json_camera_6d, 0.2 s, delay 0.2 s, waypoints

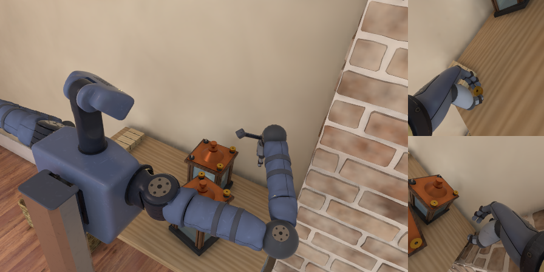R 205 80 1222, -6 76 65, 19 -63 75, 37, tips 15 21 125, 23 72 125, 6 73 125, -10 40 66, -21 39 59. L -500 98 1615, -2 78 63, -86 31 -41, 19, tips 16 -30 124, 24 -64 125, 7 -63 125, -10 -41 57, -21 -38 54. Base. Camera 1994, 7 -79 -61
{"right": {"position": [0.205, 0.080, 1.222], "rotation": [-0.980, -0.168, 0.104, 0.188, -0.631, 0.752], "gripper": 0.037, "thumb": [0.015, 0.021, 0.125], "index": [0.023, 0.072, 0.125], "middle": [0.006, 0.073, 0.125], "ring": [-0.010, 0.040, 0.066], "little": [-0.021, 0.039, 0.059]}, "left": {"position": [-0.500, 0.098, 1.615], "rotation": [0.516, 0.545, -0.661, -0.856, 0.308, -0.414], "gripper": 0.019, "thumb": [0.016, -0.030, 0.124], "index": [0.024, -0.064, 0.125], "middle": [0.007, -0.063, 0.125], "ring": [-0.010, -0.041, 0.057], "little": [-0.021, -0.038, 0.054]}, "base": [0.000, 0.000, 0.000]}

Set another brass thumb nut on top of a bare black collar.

{"right": {"position": [0.204, 0.081, 1.223], "rotation": [-0.980, -0.168, 0.103, 0.188, -0.631, 0.752], "gripper": 0.037, "thumb": [0.015, 0.020, 0.125], "index": [0.023, 0.073, 0.125], "middle": [0.006, 0.073, 0.125], "ring": [-0.010, 0.041, 0.065], "little": [-0.022, 0.039, 0.058]}, "left": {"position": [-0.489, 0.096, 1.609], "rotation": [0.512, 0.548, -0.661, -0.859, 0.312, -0.406], "gripper": 0.004, "thumb": [0.017, -0.044, 0.120], "index": [0.023, -0.058, 0.123], "middle": [0.006, -0.056, 0.122], "ring": [-0.010, -0.041, 0.057], "little": [-0.020, -0.039, 0.053]}, "base": [0.000, 0.000, 0.000]}
